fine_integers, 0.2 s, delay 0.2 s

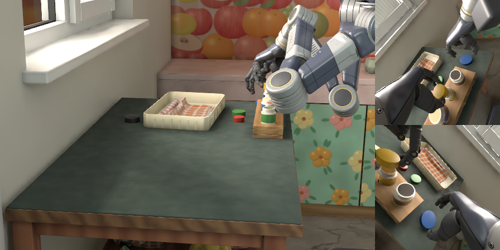R 379 -190 838, 0 0 -100, 97 25 0, 66, tips 15 6 124, 24 87 126, 6 87 126, -10 40 66, -21 39 59. L 361 -19 893, -1 0 -100, -85 52 0, 30, tips 15 -24 124, 24 -70 125, 5 -68 125, -10 -43 56, -22 -42 51. Base. Camera 368 1914 1278, 12 -96 -26, -99 -13 0
37904,-18968,83821,19294,24778,18,6632,1451,584,12449,2360,8703,12557,593,8729,12551,-995,3996,6578,-2147,3924,5921,36101,-1891,89270,15295,-27383,-34,3040,1511,-2350,12407,2419,-6964,12533,549,-6818,12490,-1047,-4308,5577,-2196,-4168,5070,0,0,0

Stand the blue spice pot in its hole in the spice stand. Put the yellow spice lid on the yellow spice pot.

37929,-18904,82727,19297,24759,12,6582,1459,544,12452,2350,8677,12552,589,8748,12553,-1000,3986,6575,-2123,3927,5926,35913,-2363,88726,15390,-27324,102,1596,1701,-4547,11812,2255,-5683,12220,537,-5910,12189,-1068,-4340,5560,-2152,-4166,5064,3,17,-1
